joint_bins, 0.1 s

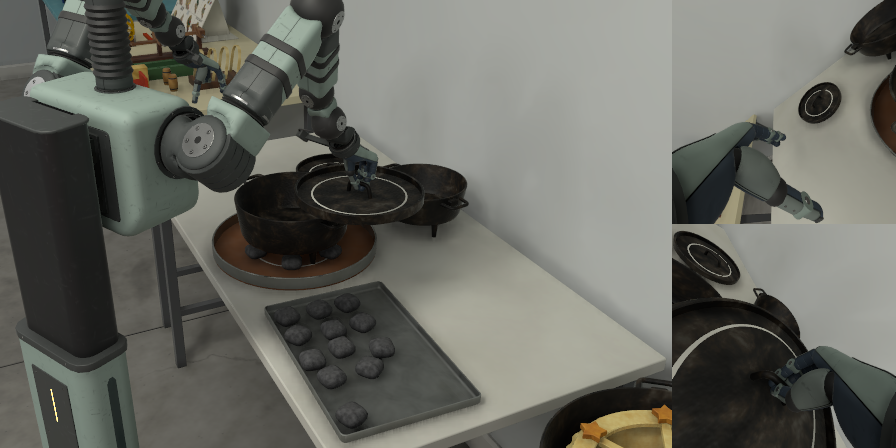R joints 136 8 21 116 29 15 12, 526 -172 956, 1 0 -100, 99 -17 1, 0, tips 12 38 103, 20 43 105, 5 42 104, -8 36 47. L joints 145 5 -22 101 -20 -7 -9, 572 322 1050, 1 0 -100, -100 0 -1, 81, tips 12 10 103, 20 -88 105, 5 -90 106, -9 -34 55. Torso joints 757. Base. Camera -739 -1085 1675, 70 54 -46, 61 -79 0

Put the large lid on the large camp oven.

128 128 128 128 128 128 128 0 128 128 128 128 128 128 128 128 128 128 128 128 128 128 128 128 128 128 128 255 128 128 128 128 128 128 128 128 128 128 128 128 128 128 128 128
